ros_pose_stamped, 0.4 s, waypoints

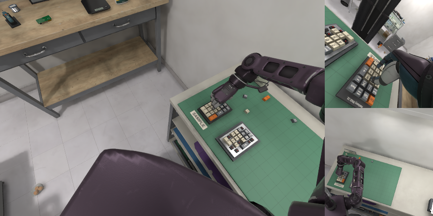R 463 -75 70, 0 0 -100, -85 53 0, 17, tips 13 18 105, 13 60 105, 6 37 63, -9 34 55, -18 33 50. Base. Camera 109 25 587, 42 20 -89, 42 -91 0
pose: {position: {x: 0.4630, y: -0.0746, z: 0.0702}, orientation: {x: 0.484, y: -0.875, z: 0.000, w: 0.001}}
gripper: {position: 0.0174}
thumb: {thumb_x: 0.0128, thumb_y: 0.0182, thumb_z: 0.1050}
index: {index_x: 0.0129, index_y: 0.0598, index_z: 0.1052}
middle: {middle_x: 0.0056, middle_y: 0.0366, middle_z: 0.0625}
ring: {ring_x: -0.0086, ring_y: 0.0337, ring_z: 0.0553}
little: {little_x: -0.0178, little_y: 0.0331, little_z: 0.0503}
base: {forward: 0.0000, left: 0.0000, turn_left: 0.000}

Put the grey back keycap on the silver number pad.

pose: {position: {x: 0.4976, y: -0.1030, z: 0.0665}, orientation: {x: 0.204, y: -0.979, z: -0.001, w: 0.002}}
gripper: {position: 0.0077}
thumb: {thumb_x: 0.0128, thumb_y: 0.0266, thumb_z: 0.1031}
index: {index_x: 0.0129, index_y: 0.0523, index_z: 0.1037}
middle: {middle_x: 0.0056, middle_y: 0.0366, middle_z: 0.0602}
ring: {ring_x: -0.0086, ring_y: 0.0337, ring_z: 0.0532}
little: {little_x: -0.0178, little_y: 0.0331, little_z: 0.0493}
base: {forward: -0.0001, left: 0.0000, turn_left: 0.000}
